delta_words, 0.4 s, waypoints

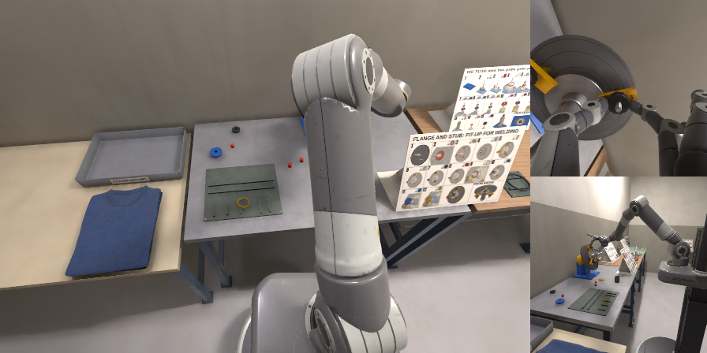R 310 522 810, -10 42 90, 21 -88 43, 33, tips 0 -30 175, 30 119 162, 0 27 177, -30 118 162. Base. Head 0 54. Camera 1694, 0 81 59, 100 0 0

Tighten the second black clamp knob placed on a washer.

R right 0 tipnear 5 cw 20 tipleft 43 close 15t500519494i500487509m500472490r500487508 B500500500
